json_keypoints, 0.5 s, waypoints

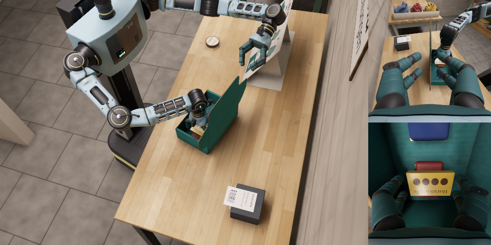R 520 -59 840, 0 0 -100, 100 -1 0, 99, tips 19 -58 131, 19 57 131, -19 57 131, -19 -57 131. L 618 157 1116, -2 -91 -42, -100 1 3, 30, tips 19 23 131, 19 -23 131, -19 -23 131, -19 23 131. Base. Camera 1019 -665 2119, -38 39 -84, 81 58 -10
{"right": {"points": [520.3, -59.2, 959.9, 460.7, -58.3, 840.0, 579.6, -59.7, 839.8], "thumb": [18.6, -57.7, 131.1], "index": [18.6, 57.4, 131.2], "middle": [-18.6, 57.3, 131.1], "ring": [-18.6, -57.0, 131.1]}, "left": {"points": [620.2, 265.7, 1166.4, 593.1, 157.2, 1116.3, 642.7, 156.9, 1114.7], "thumb": [18.6, 23.0, 131.1], "index": [18.6, -22.9, 131.0], "middle": [-18.6, -22.9, 130.8], "ring": [-18.6, 22.9, 130.9]}, "base": [0.0, 0.0, 0.000]}

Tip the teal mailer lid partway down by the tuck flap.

{"right": {"points": [517.8, -74.3, 1047.2, 461.1, -68.3, 927.5, 573.8, -69.8, 927.1], "thumb": [18.6, -53.1, 131.2], "index": [18.6, 53.7, 131.6], "middle": [-18.6, 53.6, 131.6], "ring": [-18.6, -53.0, 131.6]}, "left": {"points": [620.0, 265.6, 1166.5, 592.7, 157.1, 1116.4, 642.8, 156.8, 1114.8], "thumb": [18.5, 23.2, 131.2], "index": [18.6, -23.4, 131.1], "middle": [-18.6, -23.4, 130.9], "ring": [-18.6, 23.4, 131.1]}, "base": [0.2, -0.2, 0.000]}
